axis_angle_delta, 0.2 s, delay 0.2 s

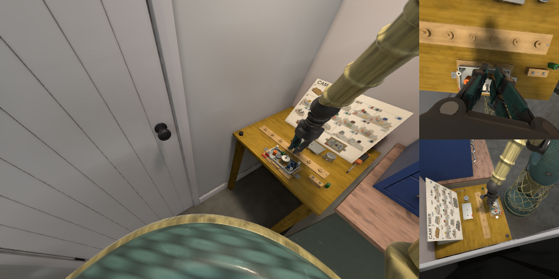R 639 -322 900, 1 0 -100, -87 -50 -1, 15. Camera 129 14 1414, 69 12 -72, 17 -98 0

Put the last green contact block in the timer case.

position: -5.4 -5.7 -0.1; rotation: 0.00 0.01 -1.00 28.0
